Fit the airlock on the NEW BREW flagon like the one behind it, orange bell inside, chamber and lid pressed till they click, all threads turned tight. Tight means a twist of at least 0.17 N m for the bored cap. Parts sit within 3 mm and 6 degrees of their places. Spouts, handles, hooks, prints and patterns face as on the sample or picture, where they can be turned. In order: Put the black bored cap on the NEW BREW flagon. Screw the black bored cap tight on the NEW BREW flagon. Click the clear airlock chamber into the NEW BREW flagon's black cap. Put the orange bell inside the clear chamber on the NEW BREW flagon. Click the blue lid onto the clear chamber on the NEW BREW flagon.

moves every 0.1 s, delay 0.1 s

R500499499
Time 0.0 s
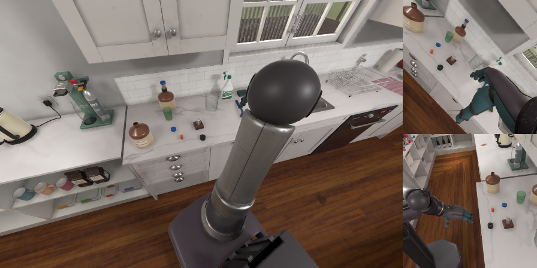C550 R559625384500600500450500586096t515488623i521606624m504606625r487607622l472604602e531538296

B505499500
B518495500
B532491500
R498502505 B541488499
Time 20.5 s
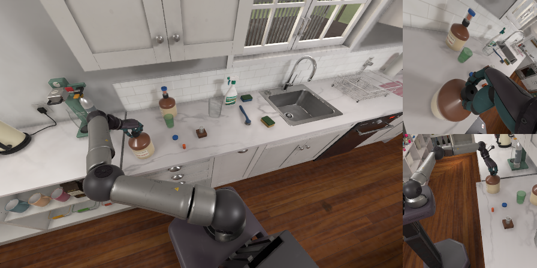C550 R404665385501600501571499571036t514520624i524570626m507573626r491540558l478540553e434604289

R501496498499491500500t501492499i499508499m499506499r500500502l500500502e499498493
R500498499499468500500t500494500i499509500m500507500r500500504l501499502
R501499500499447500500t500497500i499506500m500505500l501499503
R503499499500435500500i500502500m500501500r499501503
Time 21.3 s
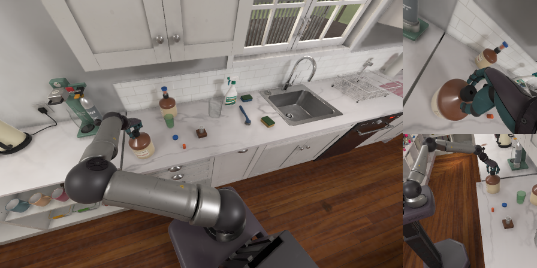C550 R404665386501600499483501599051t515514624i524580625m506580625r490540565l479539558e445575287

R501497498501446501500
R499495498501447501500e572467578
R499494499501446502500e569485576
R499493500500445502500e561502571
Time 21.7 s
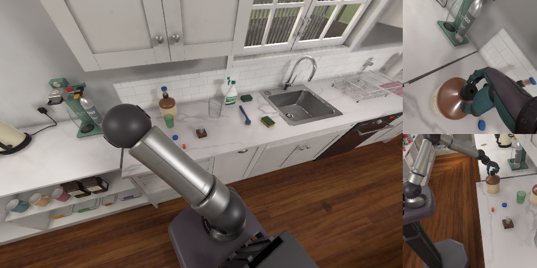C550 R404666385503600500428502569050t515514624i523579625m506579625r490540566l479539559e468561312

R500493501500441502500e550516566
R501494501499436502500e536530560
R502496501499448502500
R503497502499469502500
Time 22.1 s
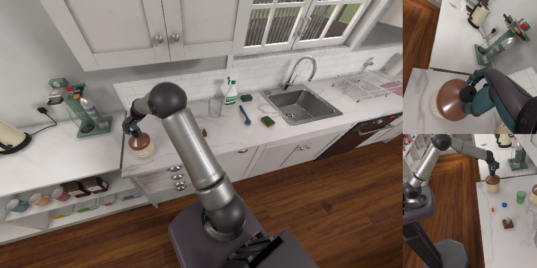C550 R403664385502600501400502506050t515514624i523579625m506579625r490540566l479539559e481568332

hold
hold
hold
hold
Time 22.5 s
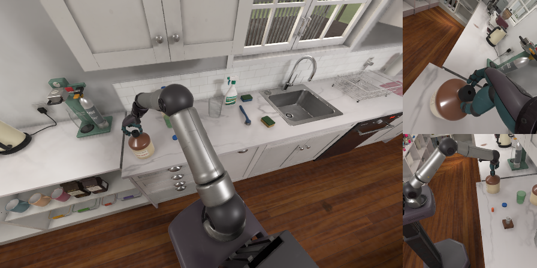C550 R403664385501600500401501488050t515514624i523579625m506579625r490540566l479539559e482570334

hold
R502500500t500502500i500498500m500498500
R503501500t500505500i500495500m500495500
hold
R503500499500504500500t500504500i500496500m500495500
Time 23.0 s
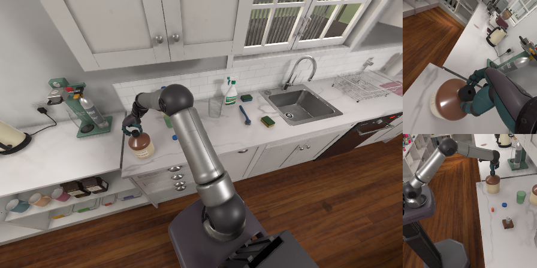C550 R404664386501600500401501488044t515517624i523576625m506576625r490540566l479539559e483570334

R502500499500523500500t500504500i500496500m500495500
R502500499501544500500i500496500m500495500
R502501499501557500500t500499500i500501500m500495500
R502501499501560500500t501501500i500501500m501500500
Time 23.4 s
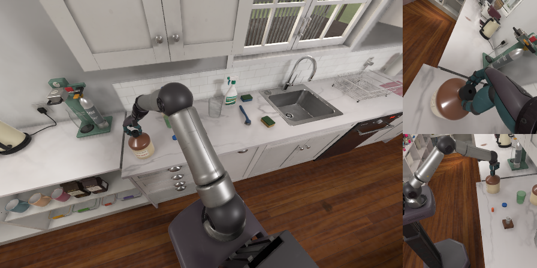C550 R404665385502600500402501519037t514520624i524572625m506571625r490540566l479539559e479563326

R502501499501558501500t502512498i499495499m500495498r500500498l500501499
R502501500501554501500t503523495i499489498m500489496r500500497l501500497e432508422
R502499500502552501500t503528492i499486497m499485495r500500497l501500497
R501498500502552500500r500500497l501501497
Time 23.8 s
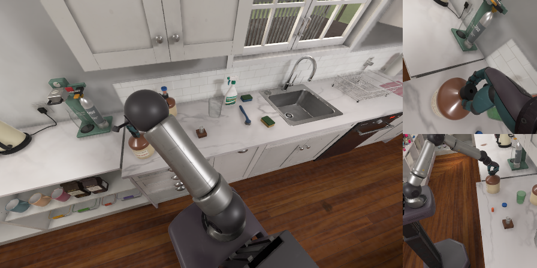C550 R404666386501600499435501576034t515522624i524572625m507571625r490540564l479539557e459563303

R501498500502554499500i498486497m499485495r500500497l501501497
R500497501502557499500r500500497
R500497500502561500500r500500497l500500498
R500497500502564500500
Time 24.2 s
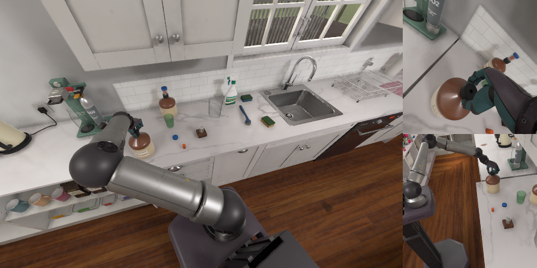C549 R405665386500600499494501600034t515521624i523571625m506570625r490540560l479540554e438586281

R500497500502567499500t502528492m500487496r500501497l500500498
R501497500502563499500t502519495i500492498m500491497r500500499
R502496500502544498500t502504499i500498499m500497499r500500501l500500501
R503495499501523499500t502498500i500502500m500501500
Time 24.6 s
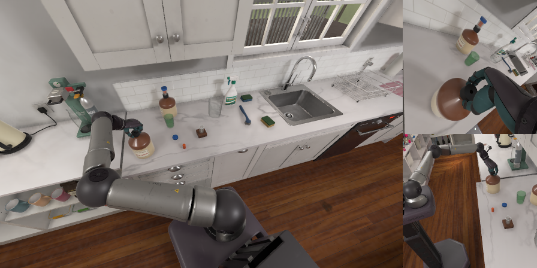C550 R404665386500600500567500574035t513520624i524570625m506570625r490540558l479540552e434604287

Rt502497500i499504500m500503499
R502496499500496500500t502495500i500507500m500506499r500500501
R501498499500473500500t501494500i500507500m500507500r500500503l501499502
R501499500499452500500t501496500r500500504l501498503e502471465
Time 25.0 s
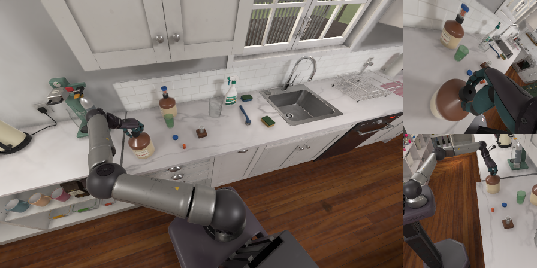C550 R404664386500600501569499572045t515516624i523576625m506575624r490540560l479540554e434603287

R502498499500438499500t500499500r500500504
R503498499501435499500r499500503l500500502
R503500499501437500500t500501500m500501500
R503501499500440500500r500500502l500500501
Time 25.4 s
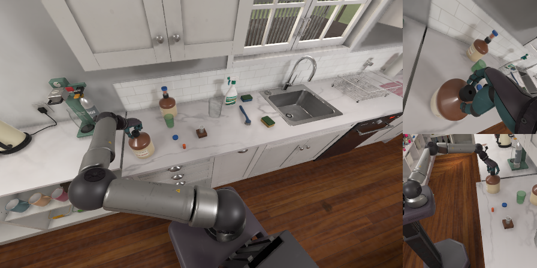C549 R404664386501600499507501600051t515513624i523579625m506579625r490540564l479538557e439584281

R503500499501443500500l500500501
R501498499501446501500l500500501
R500495499501448501500
R499494499501447501500l500501501
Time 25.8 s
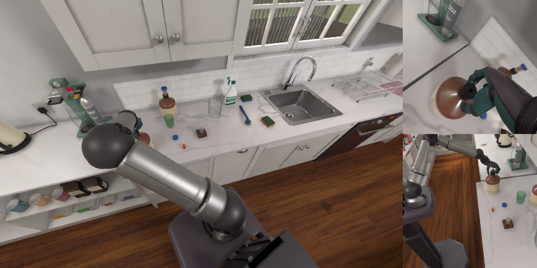C550 R405666386502600499438502578050t515514624i523579625m506579625r490540566l479538559e460563304

R499493500500444502500e564495573
R499493500500440502500e553511567
R500494501499436502500e539526561
R501496501500443502500t500505500i500496500m500496500e524531549
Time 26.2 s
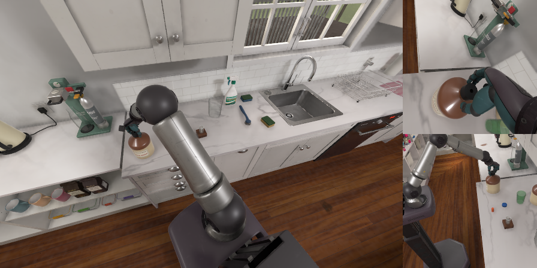C550 R404665385503600501402502521050t515514624i523579625m506579625r490540566l478539559e478564326

R503498502499463502500
R503499501499482502500t500505500i500496500m500496500
Rt500504500i500496500m500496500
R502500499500509501500t500504500i500496500m500496500
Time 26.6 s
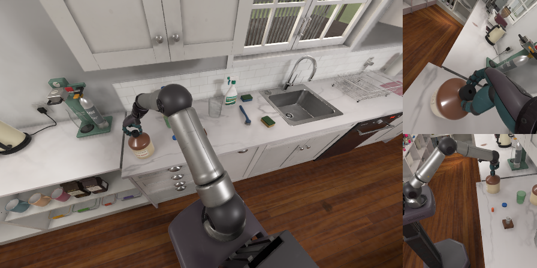C550 R404665385501600501401501489041t515519624i523575625m506575625r490540566l478539559e482570334

R501501499500532500500i500496500m500496500
R501501499500551500500i500499500m500499500
R502502499500559500500t501514497i500495499m500495498r500500498l501500498
R503503499501559500500t503525494i499490498m500490497r500500497
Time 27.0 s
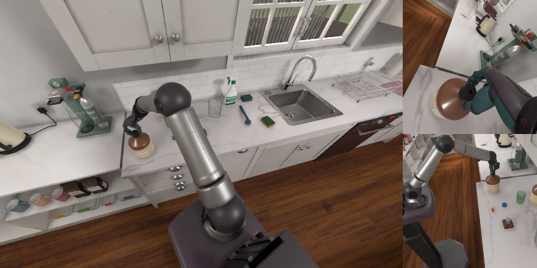C550 R404665385501600500404501526037t514521624i523572625m506573625r490540566l479539559e478563324

R502502500501556500500t504527492i499488497m500487496r500500497l501500497
R502502500501553500500t504527492i498486497m500486496r500500497e428516419
R502502500501552500500r500500497l500500498
R502501500501553500500r500500497l500500498
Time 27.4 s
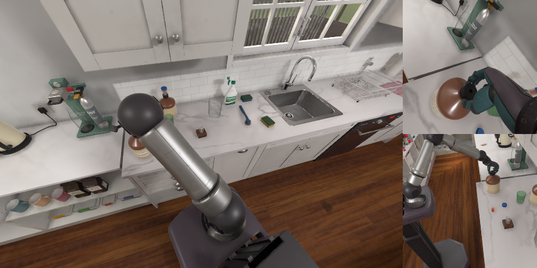C550 R404665386500600499440501580034t515523624i524572625m506572624r490540562l479539556e456565300

R501500500502555499500r500500497l500501498
R501500500502558499500
R501500500502562499500r500501497l500501498
R501500500502566499500
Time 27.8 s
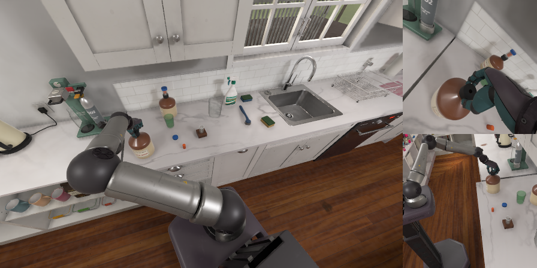C549 R404665386500600499501501600034t516523624i524571625m506571624r491540559l479540554e437589280

R501500500501568499500t503527492i498488497m499488496
R502500500501556498500t502513497i499494499m500494498r499500500
R503498500501535498500t501500500i500501500m501500500r500499501l500500501
R503498499501516499500t502498500i500503500m501502500
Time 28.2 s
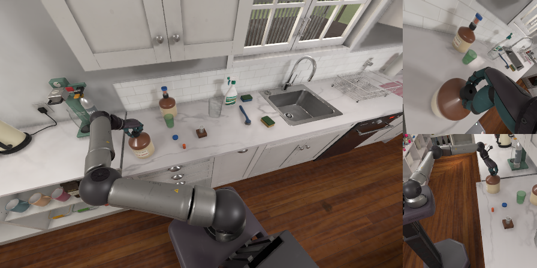C550 R404665386500600500567500575035t514521624i524571625m506572625r490541557l479541552e434605288

Rt502497500i500505500m500504500
R502498499500489500500t502493500i500508500m500508500r500500502l500500502
R502498500499469499500i500505500m500505500r500500503l501498503e499486473
R501498499499452499500t500497500m500503500r500499503l501498503
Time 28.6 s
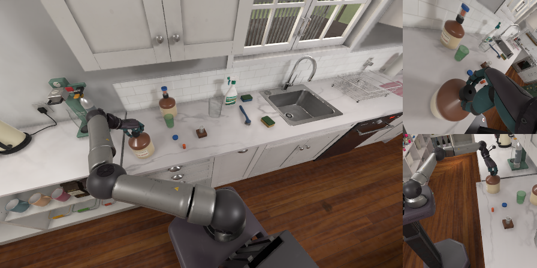C550 R404665386500600501567499574048t515515624i524578625m507578625r491540559l478540554e433603286

R502498498500443500500r500500502l501498503
R502499498500440500500r500500502l500500502
R503500499501440500500r500500502l500500502
R503501500501442500500r500500502
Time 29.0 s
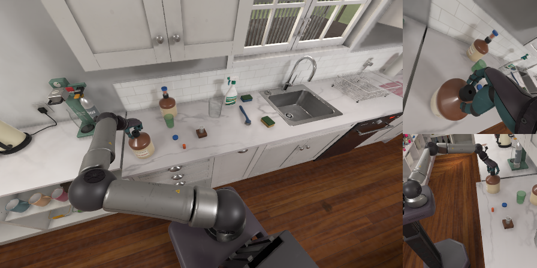C550 R404665386500600499508501600050t515514624i524579625m507579625r491539563l479538558e439585281

R502500499501445500500l500500501
R501498499501448500500r499501501l500501501
R500496499501449501500r499501501e569457576
R499494499500450501500r500501501
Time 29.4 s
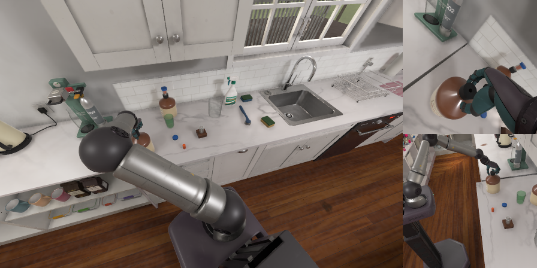C550 R405666386502600499446502584050t515514624i524579625m507579625r490540565l479539559e458564302

R499493500501462502500r500500501
R499493500r500500501
hold
hold
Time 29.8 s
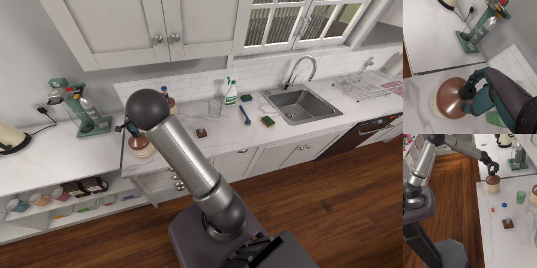C550 R404665385501600501418500557050t515514624i524579625m507579625r490540566l479539559e471560314

hold
hold
hold
R502500501t500504500i500497500m500497500
Rt500505500i500495500m500496500
